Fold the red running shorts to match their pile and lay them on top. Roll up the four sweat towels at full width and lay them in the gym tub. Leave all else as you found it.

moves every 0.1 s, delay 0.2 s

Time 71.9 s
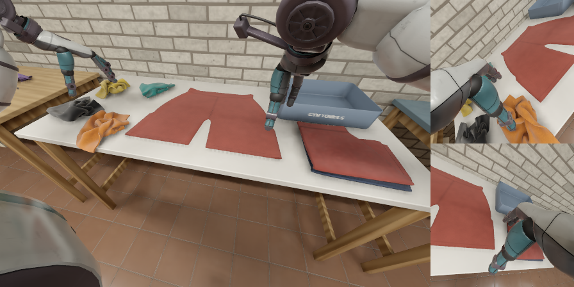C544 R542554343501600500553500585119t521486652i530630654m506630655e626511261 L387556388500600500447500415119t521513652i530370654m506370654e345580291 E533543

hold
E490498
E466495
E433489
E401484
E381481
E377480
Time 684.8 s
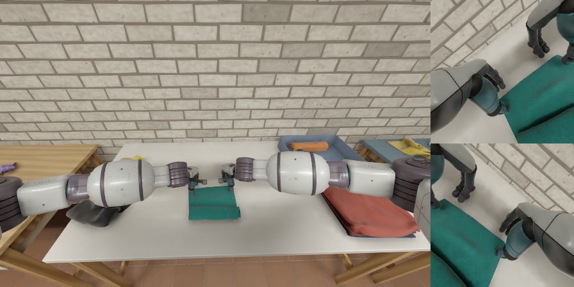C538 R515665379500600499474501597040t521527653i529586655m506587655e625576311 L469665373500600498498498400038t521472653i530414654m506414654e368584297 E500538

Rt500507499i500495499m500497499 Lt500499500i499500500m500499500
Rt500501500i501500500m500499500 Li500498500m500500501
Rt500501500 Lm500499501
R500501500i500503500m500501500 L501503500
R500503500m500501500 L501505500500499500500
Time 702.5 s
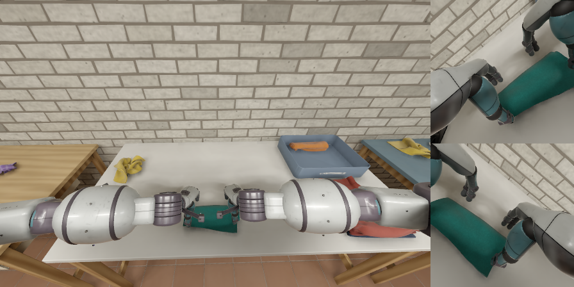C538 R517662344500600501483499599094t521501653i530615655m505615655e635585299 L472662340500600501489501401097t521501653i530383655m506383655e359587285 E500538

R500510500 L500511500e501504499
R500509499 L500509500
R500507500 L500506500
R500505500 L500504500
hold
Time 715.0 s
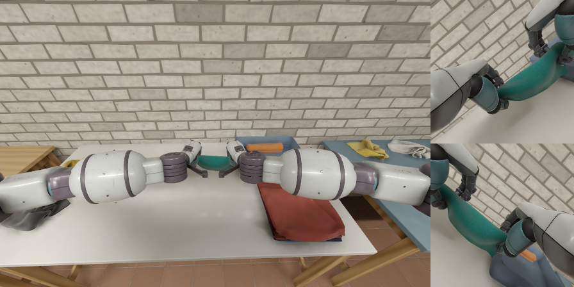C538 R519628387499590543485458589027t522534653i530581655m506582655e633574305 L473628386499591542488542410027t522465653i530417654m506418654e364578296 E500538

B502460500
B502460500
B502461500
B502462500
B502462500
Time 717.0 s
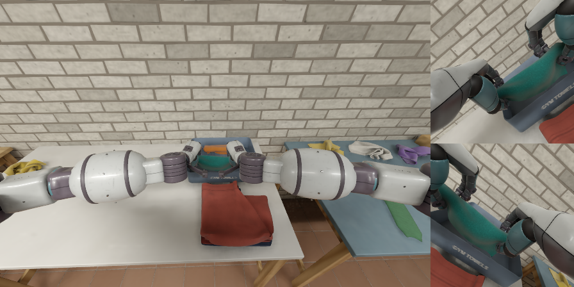C538 R518628387499590543485458589027t522534653i530581655m506582655e633574305 L473628386498591542488542410027t522465653i530417654m506418654e364578295 E500538

B500488500
B501490500
B501492500
B500494500
hold
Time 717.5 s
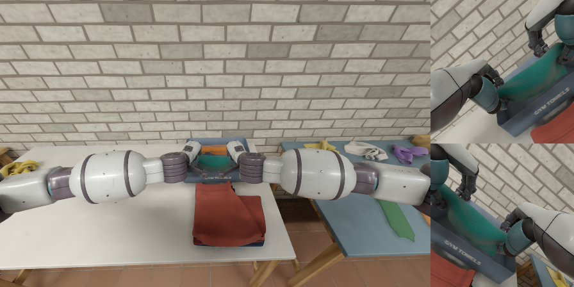C538 R518628387499590543485458589027t522534653i530581655m506582655e633574305 L473628386498591542488542410027t522465653i530417654m506418654e364578296 E500538

hold
hold
hold
hold
hold
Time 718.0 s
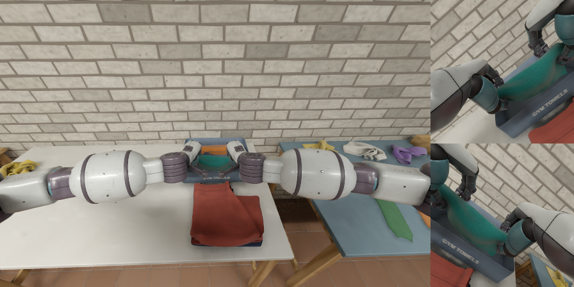C538 R519628387499590543485458589027t522534653i530581655m506582655e633574305 L473628386499591542488542410027t522465653i530417654m506418654e364578296 E500538

hold
hold
hold
R500500504 L500500504
R502500509 L502500509
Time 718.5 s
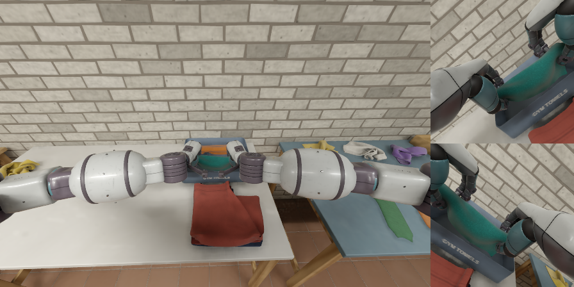C538 R518628387499590543485458589027t522534653i530581655m506582655e633574305 L473628386499591542488542410027t522465653i530417654m506418654e364578296 E500538

R503500514 L503500514
R503500519 L503500519
R503500524e496496506 L504500524
R504499527e495494507 L504500527e510497511
R504500529e494496506 L504500528e511496511
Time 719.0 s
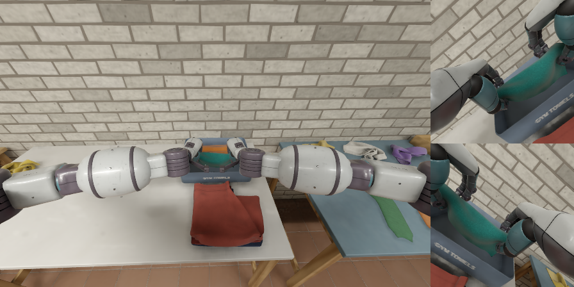C538 R519628394499591542485458589027t522534653i530581655m506582655e632574306 L474628393498591542488542410027t522465653i530417654m506418654e366578298 E500538

R504499529e493497506 L504499529e512497511
R504500529e493498507 L504500529e512498511
R504500529e493498508 L504500529e512499511
R504500529 L503500529e512499510
R503501529 L503500529501501499500e512500510
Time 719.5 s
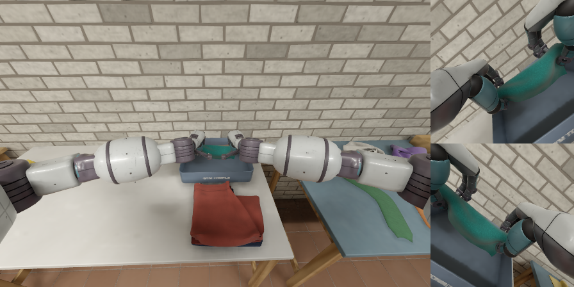C538 R521628410499591542485458590027t522534653i530581655m506582655e629572310 L476628409499591542488541410027t522465653i530417654m506418654e373577305 E500538

R503502529 L503502528e513501510
R503506528501500500500 L503506527501500500500e514503510
R503506528 L503507528502500500500e515504509
R503510526502500500500 L503510527e516505508
R502513525 L502513526502500500500e516507508
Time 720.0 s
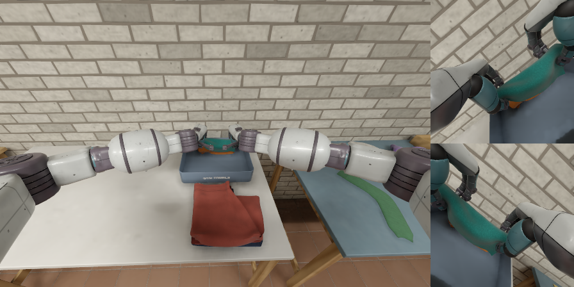C538 R523630427499590543485458589027t522534653i530581655m506582655e622572315 L478630426499590543488542410027t522465653i530417654m506418654e382577312 E500538

R502515525502500500500 L502514525e516508507
R502517524 L502518523e516510506
R501518522 L502518523502500500500e516510506
R501522519502500500500 L500522519502500500500e515512504
R500524516 L501524516e514514502
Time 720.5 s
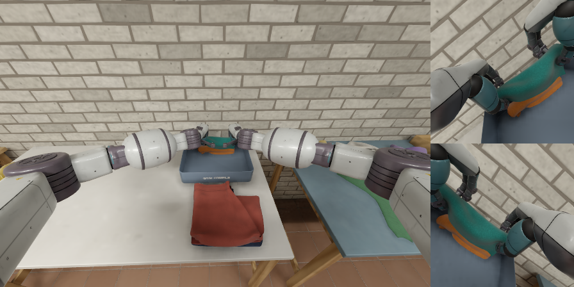C538 R523637439499590544485456588027t522534653i530581655m506582655e616575318 L478637438499590544488544411027t522465653i530417654m506418654e389580315 E500538

R500521513502500500500 L500521512502500500500e512513501
R499519508 L501519508e509511500
R501515504 L499515505e506509499
R500510502501500500500 L500511502e504507499
R500510499 L500510499501500500500e502506498
